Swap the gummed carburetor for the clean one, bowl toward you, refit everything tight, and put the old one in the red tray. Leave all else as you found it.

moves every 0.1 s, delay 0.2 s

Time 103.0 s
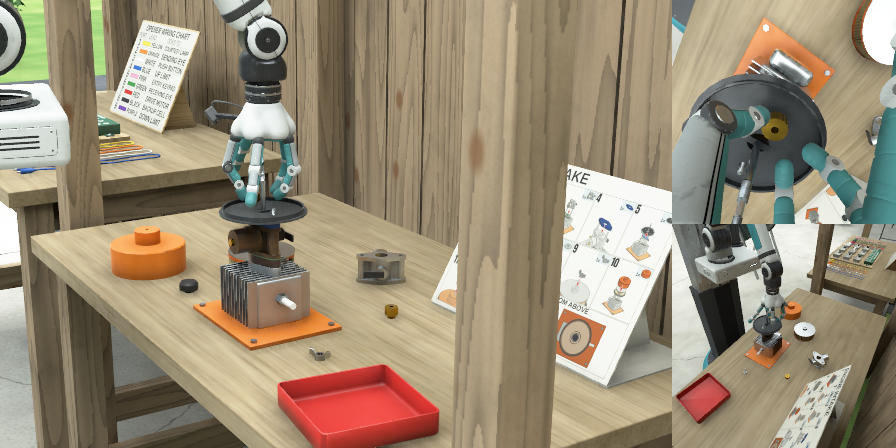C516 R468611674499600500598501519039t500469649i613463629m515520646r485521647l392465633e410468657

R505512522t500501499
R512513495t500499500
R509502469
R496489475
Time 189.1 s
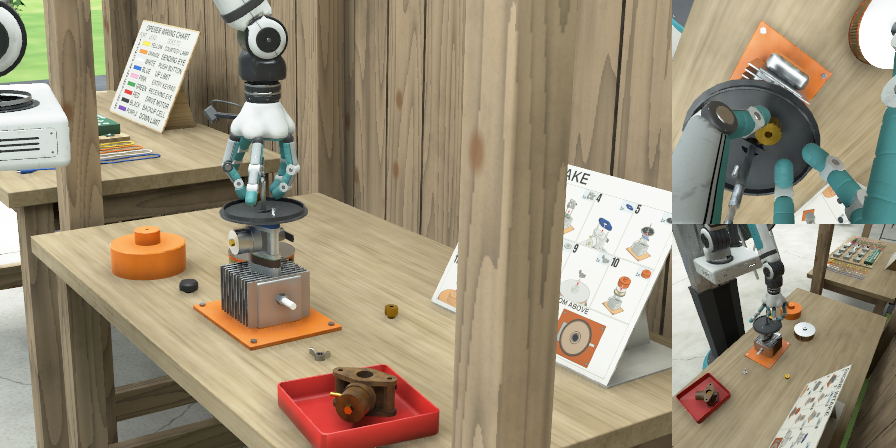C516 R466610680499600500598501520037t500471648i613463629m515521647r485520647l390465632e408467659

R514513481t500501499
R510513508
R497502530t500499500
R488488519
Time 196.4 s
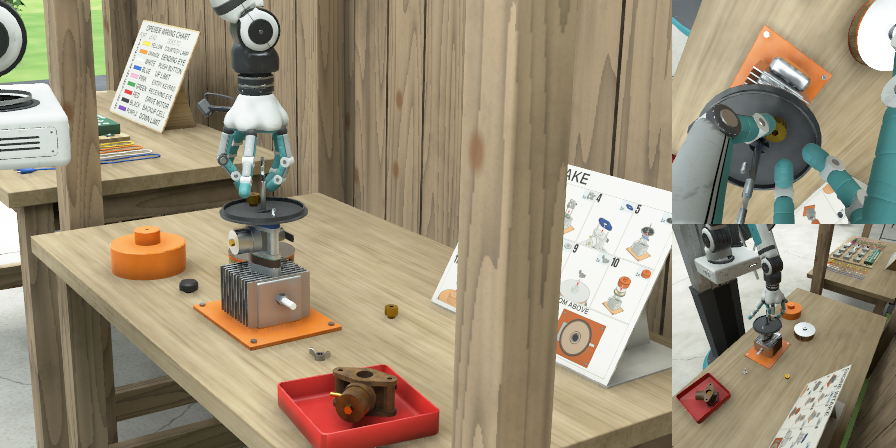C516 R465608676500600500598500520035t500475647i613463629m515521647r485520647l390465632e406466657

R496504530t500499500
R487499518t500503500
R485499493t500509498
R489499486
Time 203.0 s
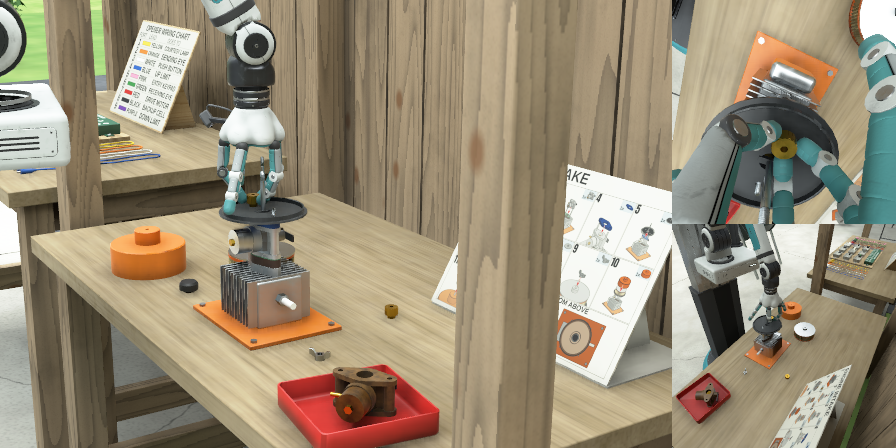C516 R463614676499600500600501502019t500483647i593470643m513512647r489514647l400467640e409467658

R499491499500467500500t500494499i512496492m502506500r497505500l492498494
R499490499500465500500i514496490l491497492
R499487499501472500500i511497491l492498493
R499481499501487500500i507498494m499501500r500501500
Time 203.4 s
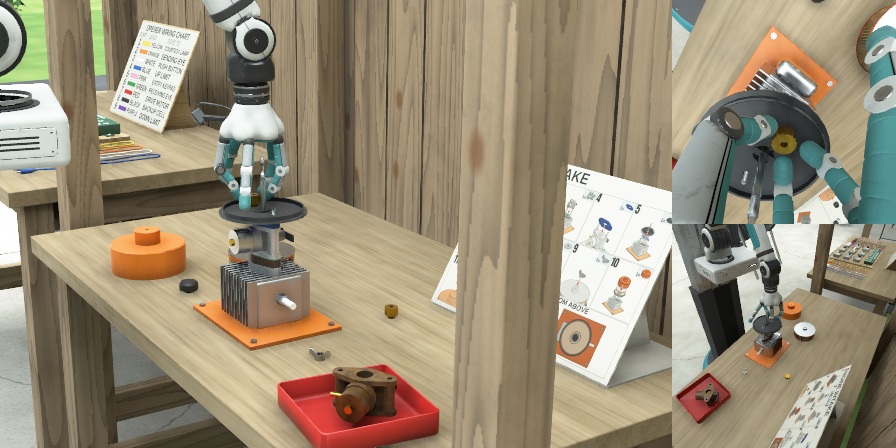C516 R463611676500600500592500539032t500475647i602467638m515519647r486519647l394465635e406466657

R500472498i503499497l497499498
R502462498
R513461498l496499496
R531468496500501500500l497499497
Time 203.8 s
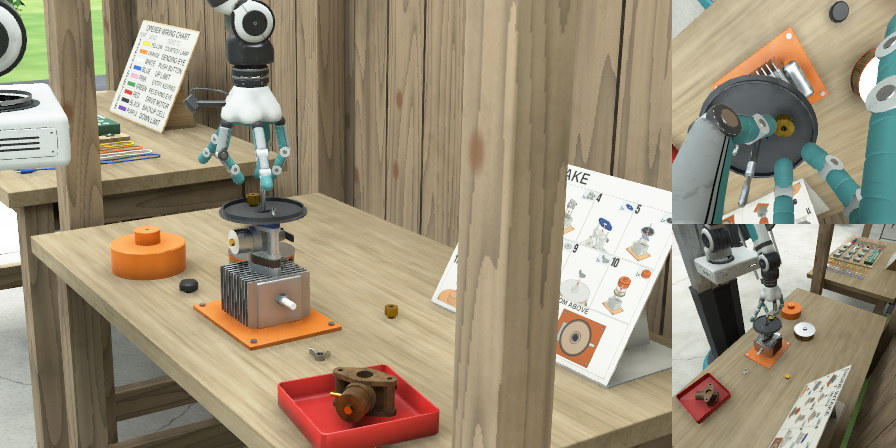C516 R464601676500600501583500555033t500475646i609465633m514520647r485520647l391465633e397461654

R545487495499502500500i504499496
R551511495
R550529495500501500500
R547537495
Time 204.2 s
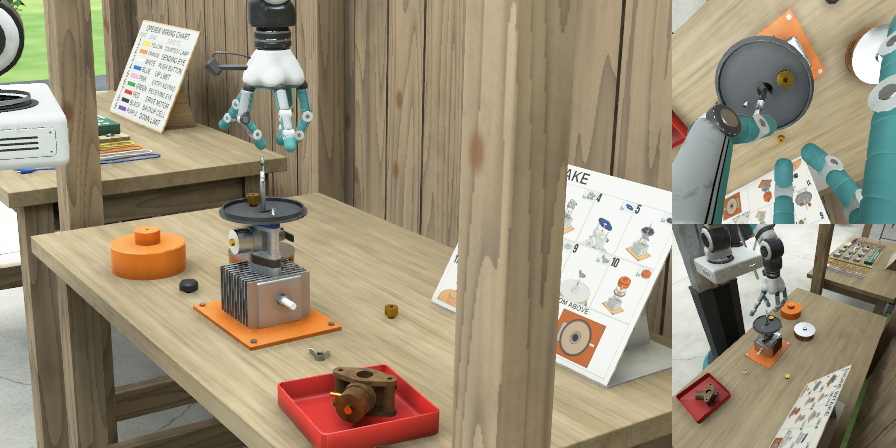C516 R475590675500600500584500554033t500475646i610465632m514520647r485520647l388464630e400463654

R543541495500501499500i504498496
R540544495500502499500
R538546496i503499497
R535547497501501499500i501500499
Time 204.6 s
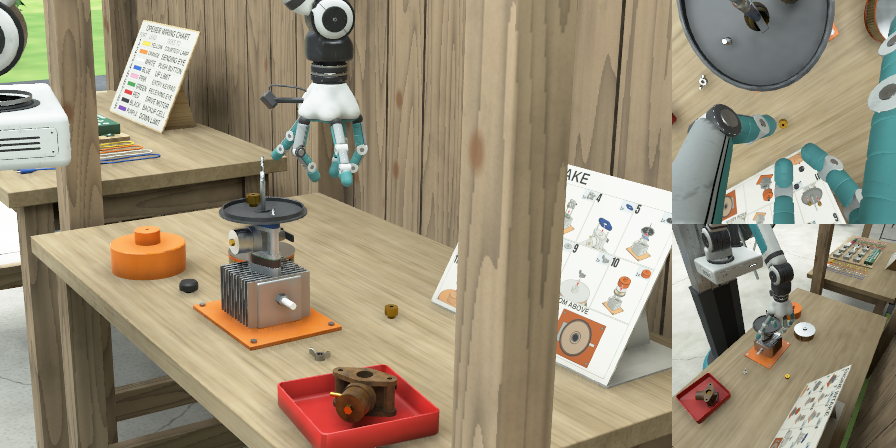C516 R499608672499600500585501553033t500475646i611464631m514520647r485520647l388464630e427480657

R531546497
R526544497500501499500
R521540497
R516535498500501498500i502499498
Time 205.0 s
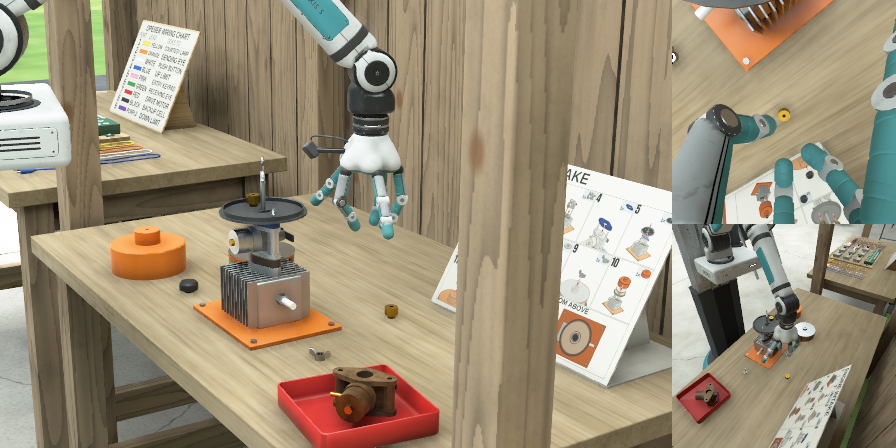C516 R513626671499600500586501551033t500475646i612464630m514520647r485520647l388464630e439495657

R511530499
R506525499500501499500
R502517499i500500499
hold
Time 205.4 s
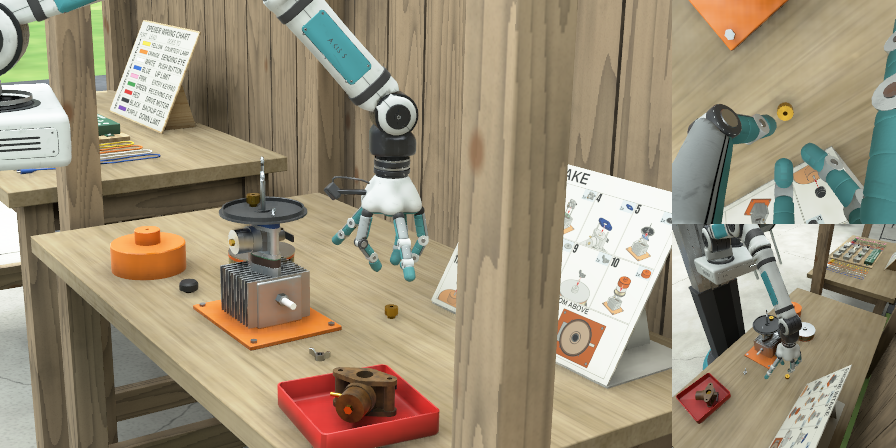C516 R521644670499600500586501550033t500475646i613463629m514520647r485520647l388464630e449512658

R499500500
Ri503499497
Ri504499496
Ri504499496
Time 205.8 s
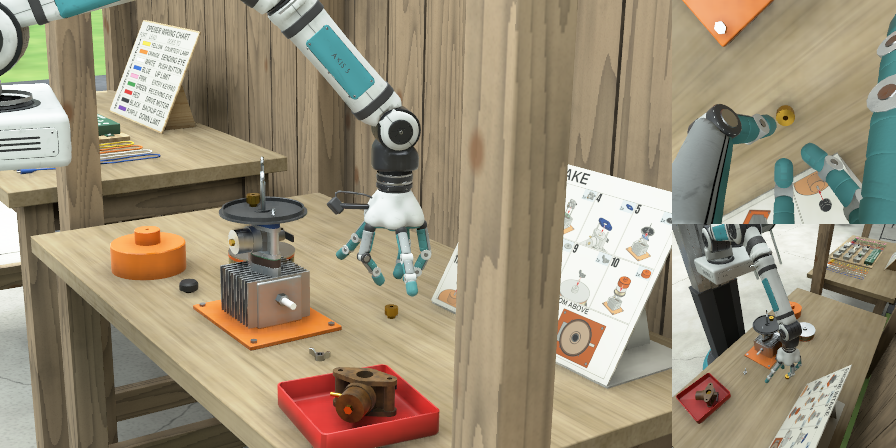C516 R522647670500600500587500550033t500475646i609465633m514520647r485520647l388464630e449514658

Ri504499496
hold
R500499500
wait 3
R498510499
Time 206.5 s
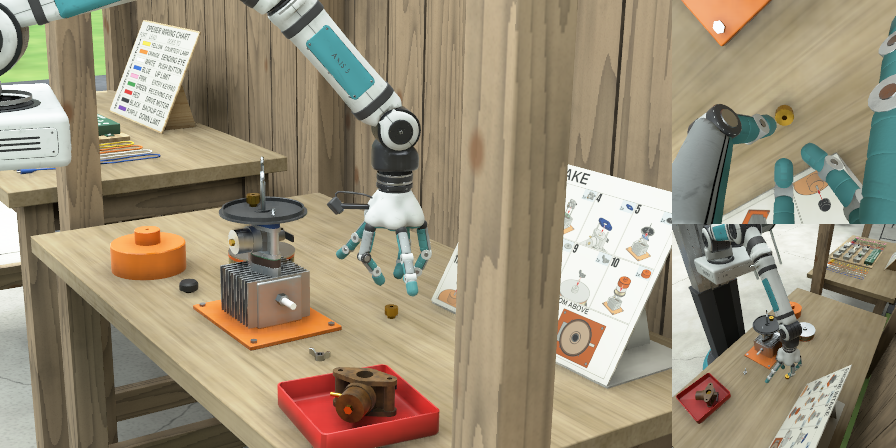C516 R522647670500600500587500550033t500475646i611464631m514520647r485520647l388464630e449514658

R498522500
R498527500
R499525500
R499520499
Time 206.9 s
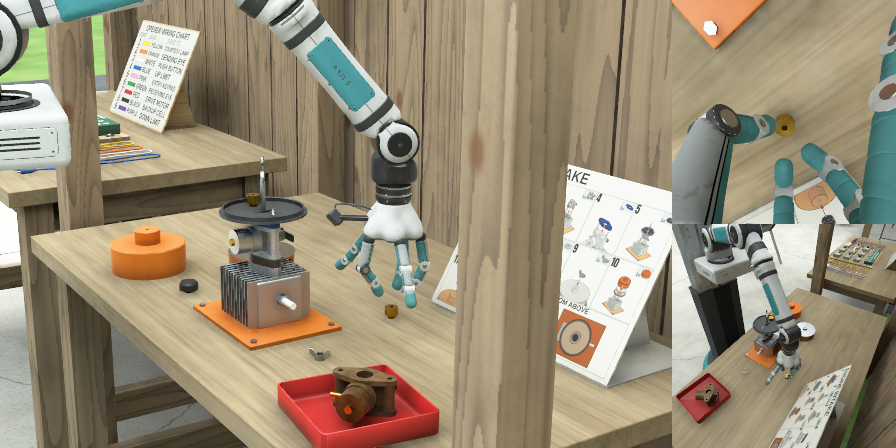C516 R521654671499600500587501550033t500475646i611464631m514520647r485520647l388464630e450517658

R500514499
R499507499
hold
R499499500
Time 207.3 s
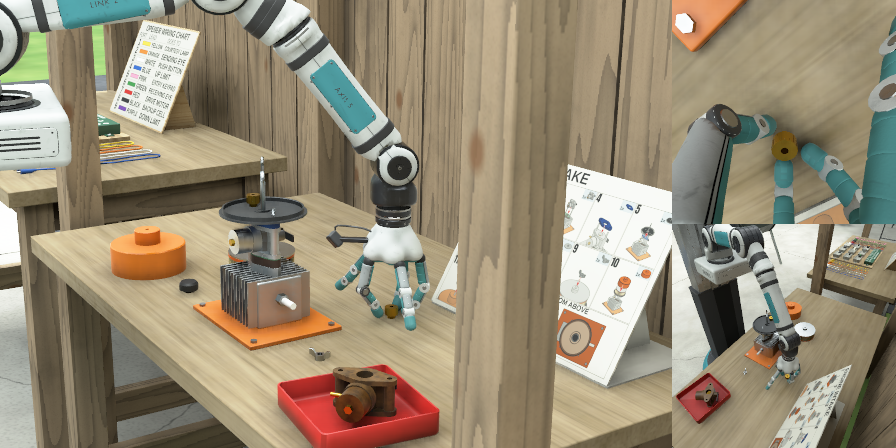C516 R521662670499600500587501550033t500475646i611464631m514520647r485520647l388464630e452525659

hold
Rt500501501i502499498m499498500r501499500
Rt500504501m497495500r503496500
hold
Rt500506500m497495500r503496500
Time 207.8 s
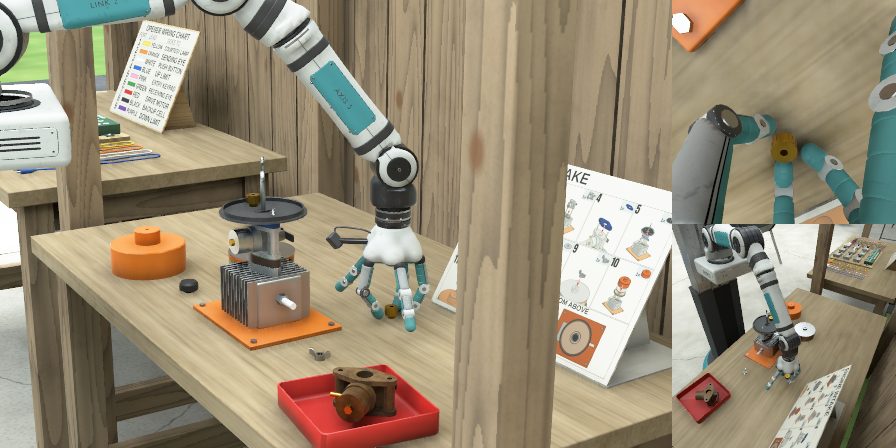C516 R521662671500600500587500550031t500476647i611464631m513519647r486519647l388464630e452525659

Rt500506500m497495500r503496500
Rt500506500m497495500r503496500
Rt500506500m496495500r503496500
Rt500502499m498498499r501499499
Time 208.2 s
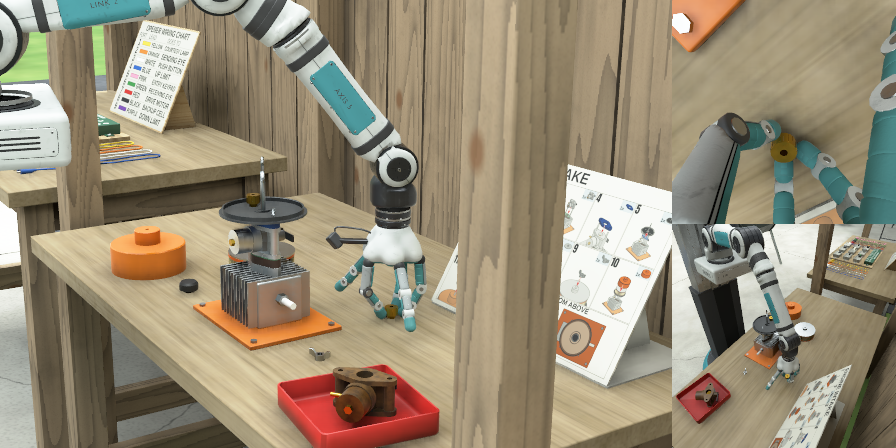C516 R521662671500600500587500550019t500482647i611464631m510514647r489515647l388464630e452525659

Rt500506496i501500499m496496496r503496497l501500501
Rt500510494i498501501m494493494r505493495l506502505
R499497499t500513493i495502504m493490494r507491495
R499488499t500512494i494502505r507492495l506502505
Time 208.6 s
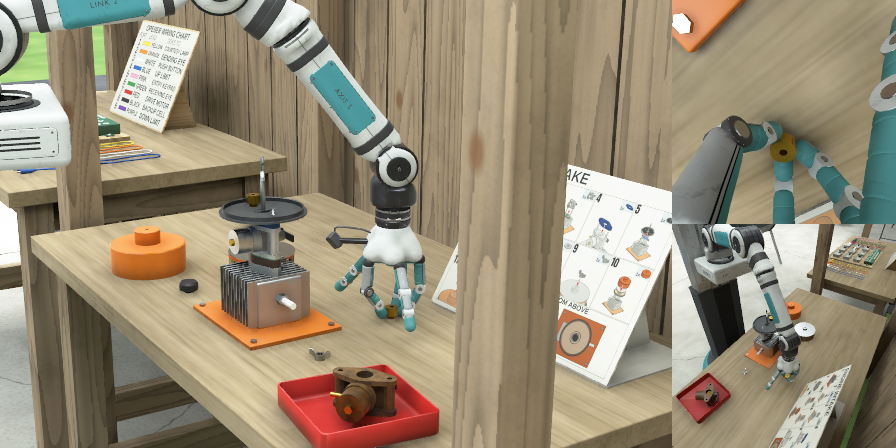C516 R521662671500600500587500550017t500484647i610464631m509513647r490513647l388464630e452525659

R500476499t500510495i495501504m495492496r506493496l506502505
R499464499t500508496i497501502m496493496r505494496l506502505
R497455499l506502504
R494446499l506502504
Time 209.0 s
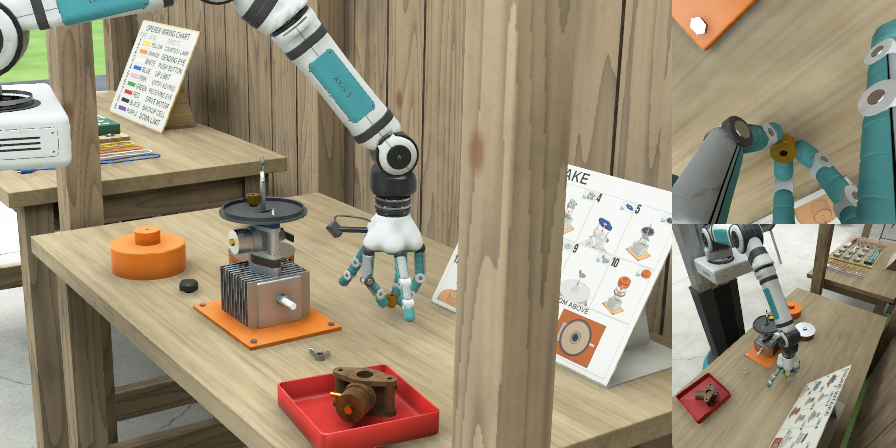C516 R521655670500600500587500550016t500485647i601467639m509513647r490513647l396466636e451521659

R491441498i497501502m495493495l506502504
R486439497500497500500t500510495i496501503m494492495r506493496l507502504
R480440495500494501500t500511494m494491494r506493495
R473443494500490501500i499500501
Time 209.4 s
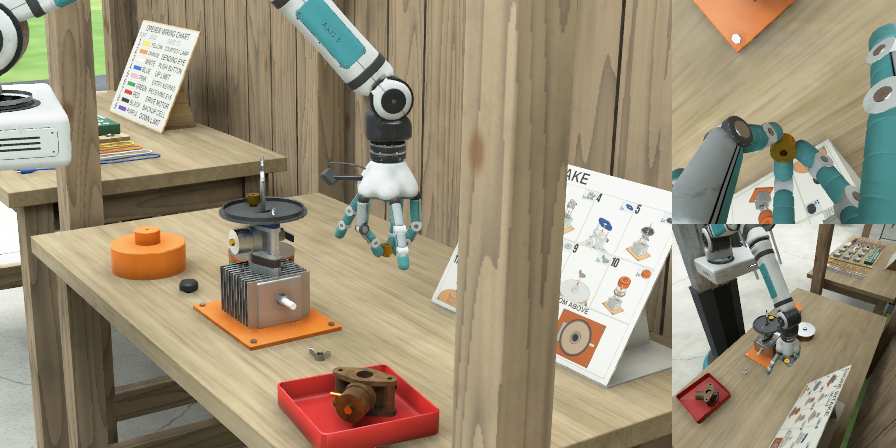C516 R517628670501600500586499551016t500484647i599468641m509513647r490513647l404469642e441498657

R466448492500486501500i502499498r507492494l503501502
R457455490500485501500l503501502
R451464489500485501500r506493495l503501501
R448476488500485501500m493492494l501500500
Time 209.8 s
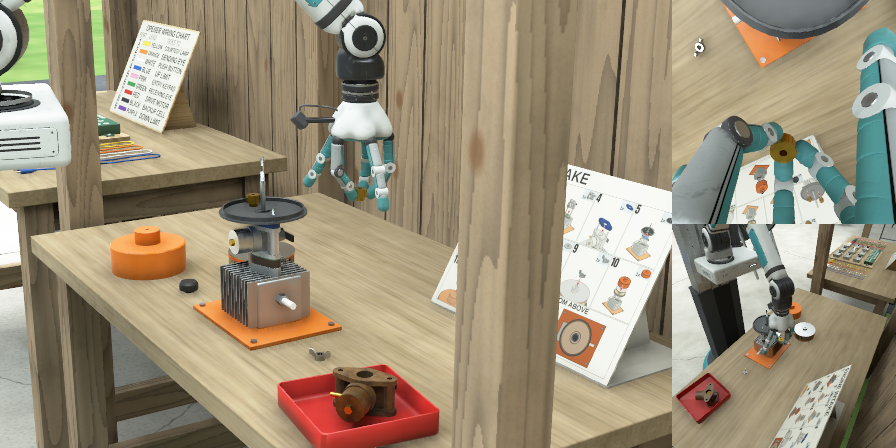C516 R503605667500600500575500566015t500484647i596469642m510512647r490513646l408470644e425477654

R448488488500486501500
R453501489500488501500l501500500
R461510491500490501500t500510495m495492496r506494496
R474517494500491501500t500508495m495493496r505495496
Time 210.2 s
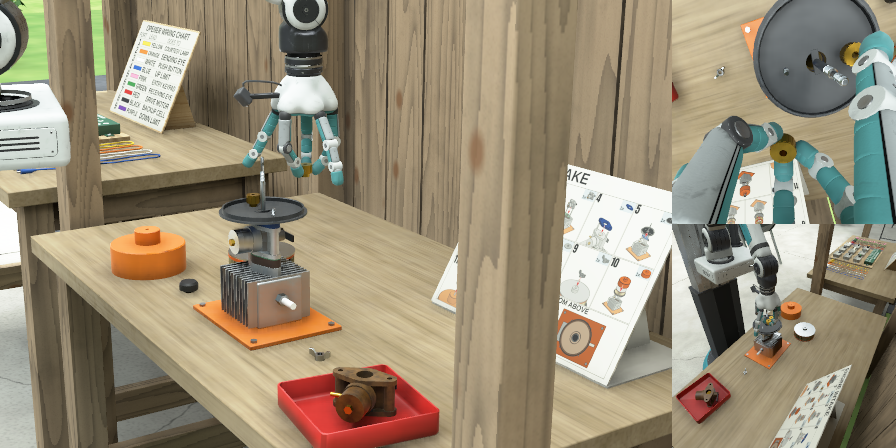C516 R483599663500600500561499579016t500484647i595469643m509513647r490513646l410470645e411467651

R484520496500493500500t500508496r505495497
R492518498
R497513499
R499507499
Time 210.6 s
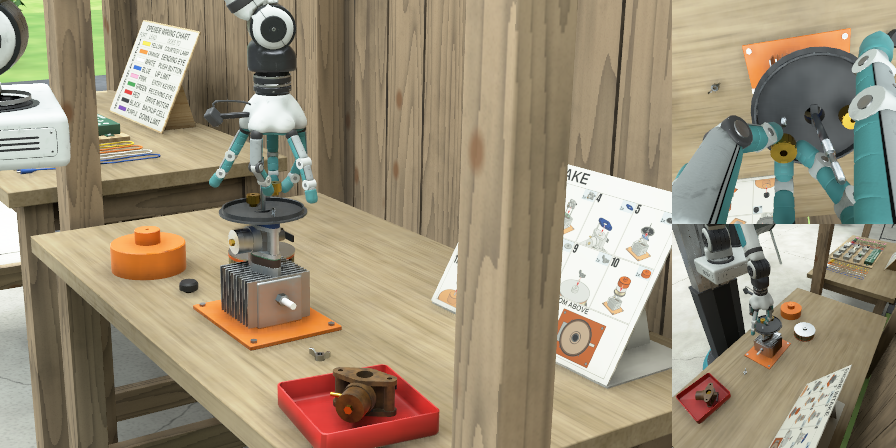C516 R473608661500600500551500586016t500484647i595469643m510513647r490513647l411471645e408466651

hold
hold
hold
hold
R500500499
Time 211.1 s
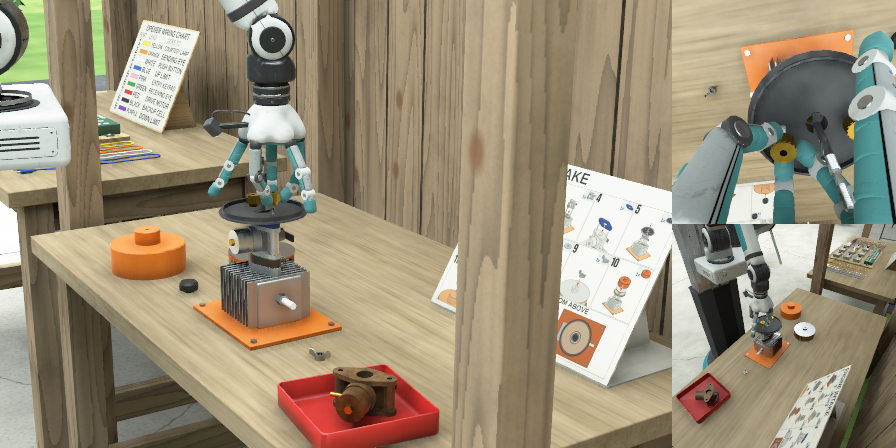C516 R472610661500600500551500586016t500484647i595469643m510513647r490513647l411471645e410467651

R500501499
R500502499
R500503499
R499504499
R499504499
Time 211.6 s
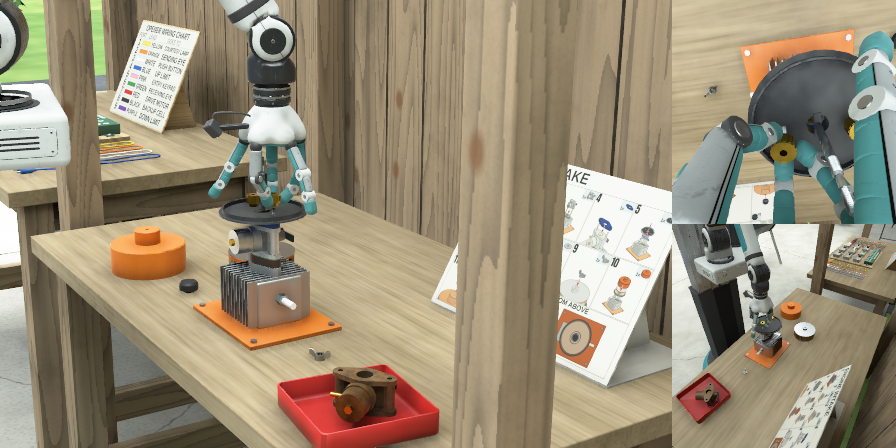C516 R473611661500600500551500586016t500484647i595469643m510513647r490513647l411471645e411468651

R499504499
R499504499
R500504499
R500502499
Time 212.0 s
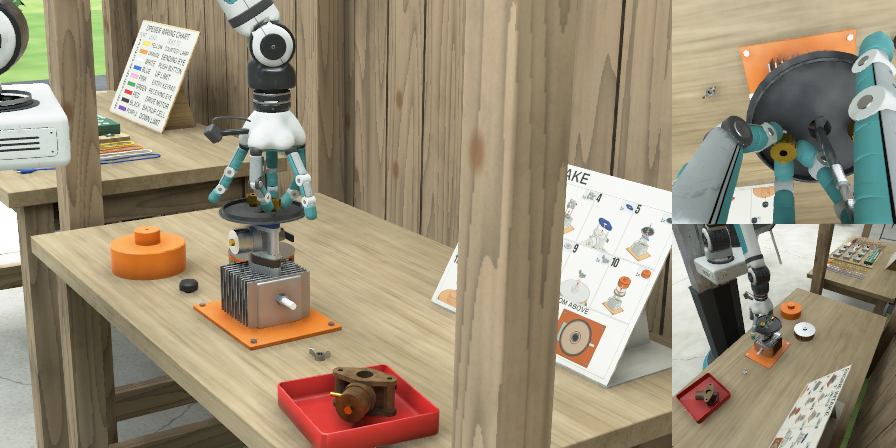C516 R473613661500600500551500586016t500484647i595469643m510513647r490513647l411471645e412468651

hold
Rt500510495m494492495r505493496
Rt500511494m493491494r506493495
Rr506492495
hold
R499499499
R499498499500512500500
R500499499500533500500
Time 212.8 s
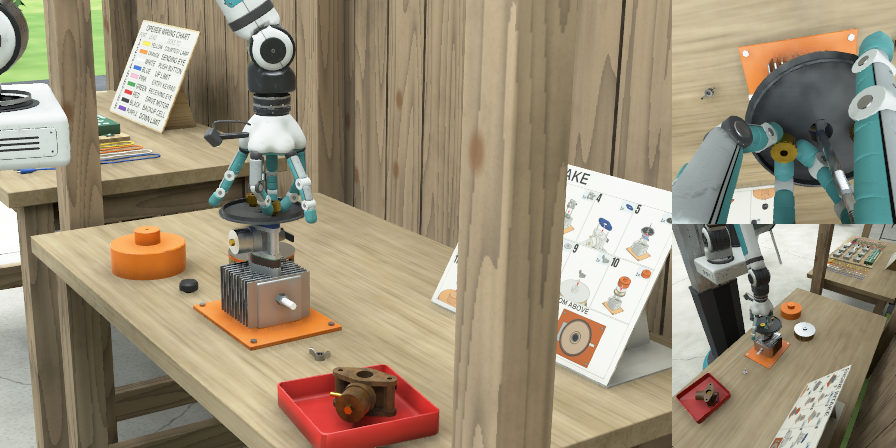C516 R473614661500600500551500586015t500485647i595469643m510513647r491513646l411471645e413469651

R500499499500547500500t500510495m493492495r505493496
R499498499500551500500t500511494m492492494r505493495
R499499499500543500500
R500499499500523500500
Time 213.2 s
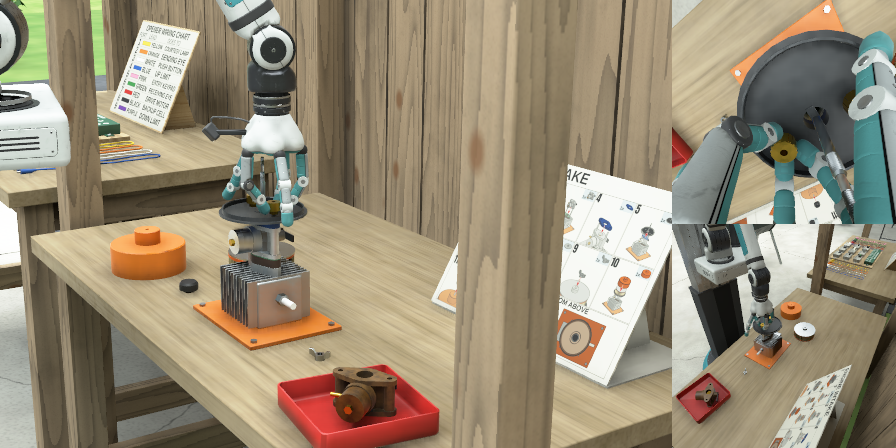C516 R473614661500600500592500539016t500484647i595469643m510512647r491513647l411471645e413469651

hold
hold
Rt500510495m493493495r505494496
R499499499500499500500t500504498i502500499m497497498r502497498
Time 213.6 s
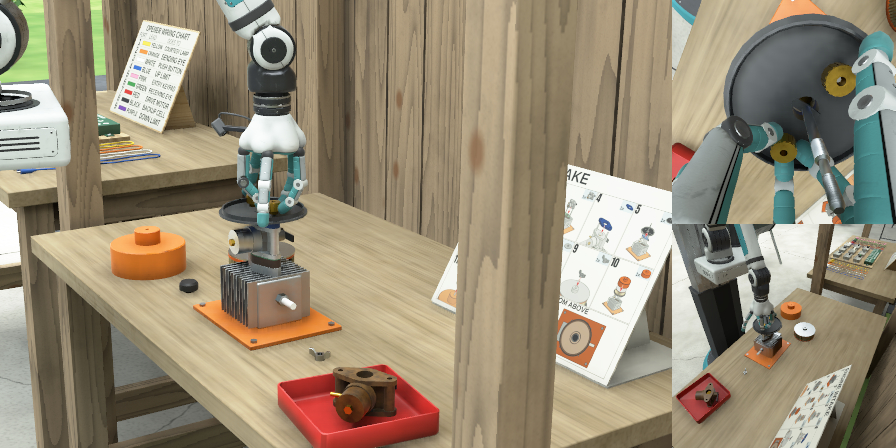C516 R473614661500600500598500520016t500484647i595469643m510512647r491513646l411471645e413469652

Rt500499500i501500500m500501500r500501500
R500498499500496500500
R500496499500481500500t500499500m501500500r500501500
R499495499500465500500m501501500r499501500
R499496499500457500500t500498499i503499498m502502499r498502499l496499498
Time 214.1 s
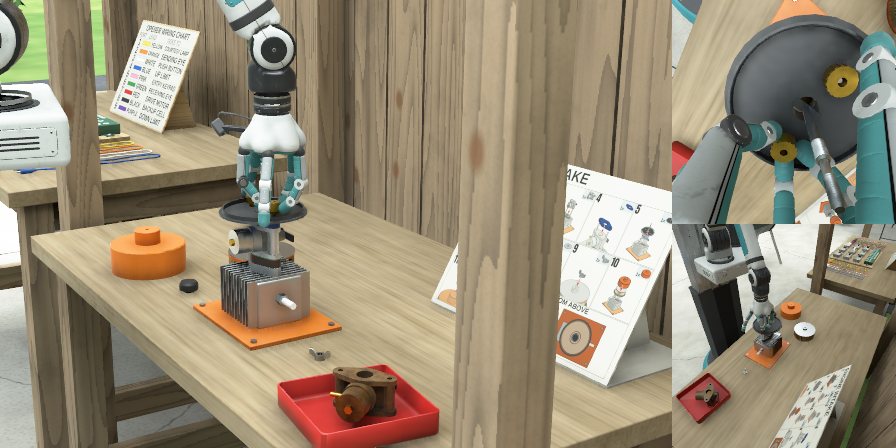C516 R473613661499600500596501527019t500482647i595469643m511514647r490514647l411471645e413469651

R501498499500458500500t500494499i506498496m503505500r496504500l491497495
R514498501501474500500t500491499i510497493m504506500r495506500l484495491
R522497504t500494500m503505500r497505501l484495490
R502498514500499500500i506498495l486496490
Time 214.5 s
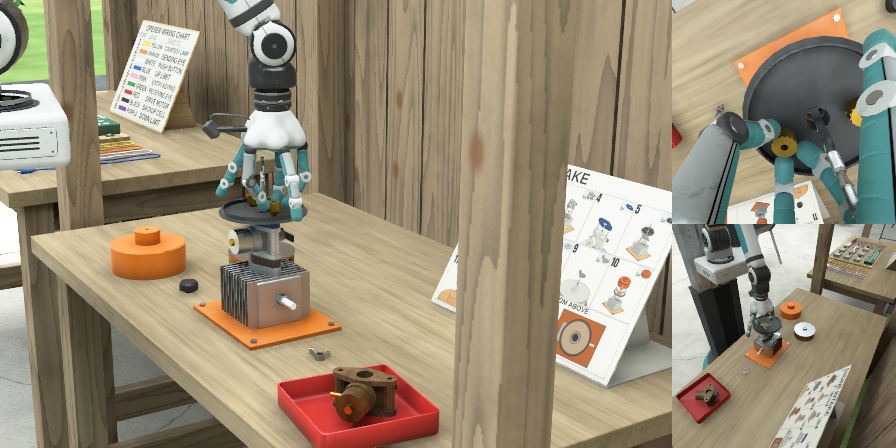C516 R473612661500600500568500573024t500480647i598468641m512516647r488516646l408470643e412468651

R477497521i505498496l491497493
R476489506t500505498
R496482487t500510497i505498496l497499497
R515497483
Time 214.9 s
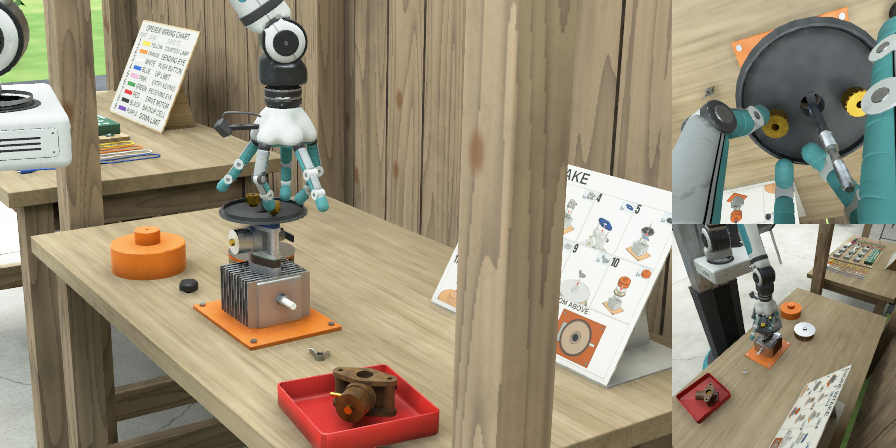C516 R473611666499600500562501579038t500469648i606466636m515520647r486521647l389464631e410467653

R523514495t500501500i504499496l498499498
R502514512i504499496l497499497
R477502521t500499500
R474490505
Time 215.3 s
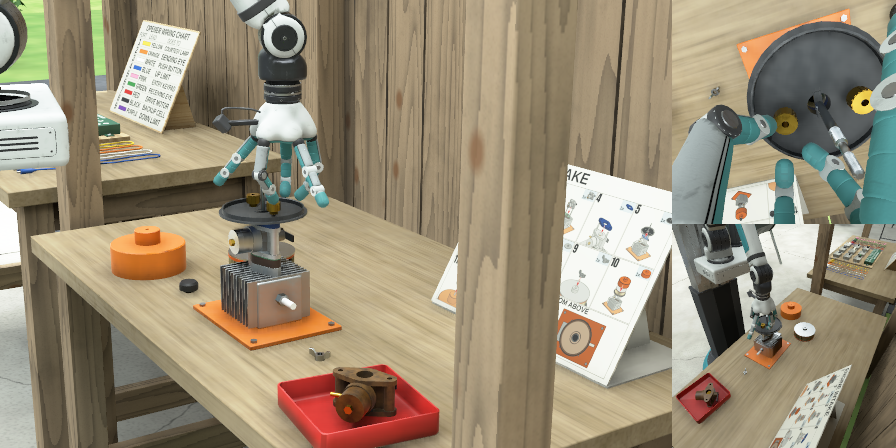C516 R478610662499600500562500578034t500476646i609464632m515520647r485521647l390464632e414470652

R494482487t500509497
R515496484
R523514495t500501500
R502514512
